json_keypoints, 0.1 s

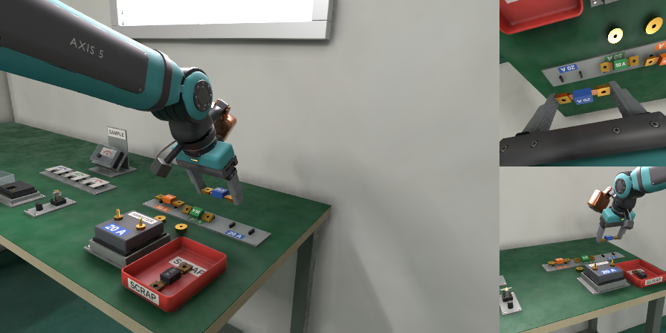R 752 -167 101, 43 -14 -89, 30 95 0, 83. Camera 163 -385 359, 92 24 -31, 27 -96 4
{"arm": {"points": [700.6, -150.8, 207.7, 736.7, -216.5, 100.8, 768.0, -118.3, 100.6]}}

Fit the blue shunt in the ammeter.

{"arm": {"points": [660.4, -94.9, 208.7, 698.3, -155.3, 101.5, 725.8, -66.3, 101.6]}}
